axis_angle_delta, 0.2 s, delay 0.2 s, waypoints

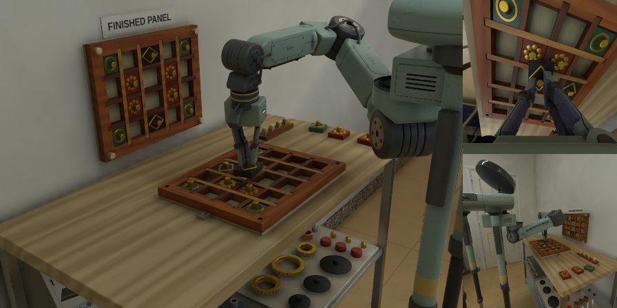R 548 109 97, 5 -13 -99, 96 27 2, 12. Base. Camera -95 995 548, 57 -73 -38, -79 -61 -3

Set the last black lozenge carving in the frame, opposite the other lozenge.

position: -7.8 -3.5 -0.9; rotation: 0.00 0.05 -1.00 14.8; gripper: 0.0
base: 0.0 0.0 0.0
